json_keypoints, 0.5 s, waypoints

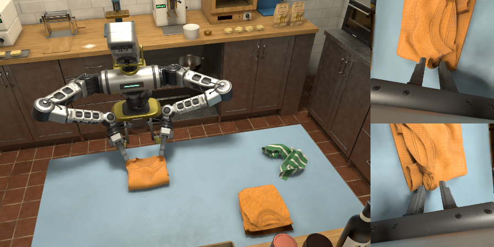R 386 -70 869, 64 29 -71, 74 0 67, 30. L 388 99 869, 65 -29 -71, -74 0 -67, 27. Base. Camera 1515 33 1932, -78 13 -62, 18 98 -2
{"right": {"points": [309.0, -105.3, 953.8, 368.1, -70.1, 852.4, 404.7, -70.0, 885.9]}, "left": {"points": [310.5, 134.1, 953.9, 370.6, 98.9, 853.3, 405.3, 98.9, 885.1]}, "base": [0.0, 0.0, 0.000]}

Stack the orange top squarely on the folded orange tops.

{"right": {"points": [319.9, -116.2, 998.5, 353.8, -81.3, 885.8, 399.4, -81.0, 911.8]}, "left": {"points": [319.8, 144.3, 998.3, 353.6, 109.3, 885.2, 401.0, 109.6, 912.6]}, "base": [0.1, 0.0, 0.000]}
